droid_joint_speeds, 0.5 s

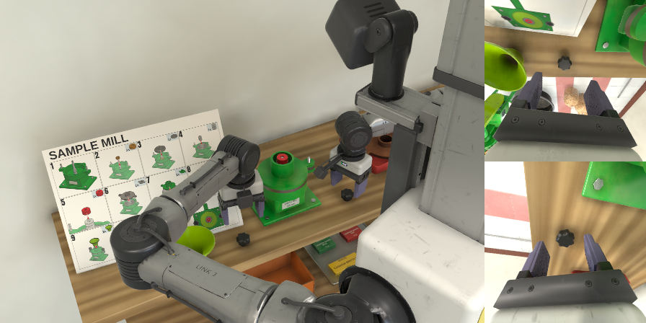R joints 70 65 -88 121 75 -81 -34, 412 -306 52, 0 0 -100, 100 3 0, 60. L joints 83 15 -92 94 83 -87 50, 499 -10 108, 0 0 -100, -48 -88 0, 72. Torso joints 340. Base. Camera -194 603 1026, 57 -52 -64, -70 -72 -5

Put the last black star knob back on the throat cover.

[0.00, 0.00, 0.00, 0.00, 0.00, 0.00, 0.00, 0.36, -0.15, -0.01, -0.08, -0.07, -0.14, 0.12, -0.03, 0.23, 0.000, 0.000, 0.000, 0.000]
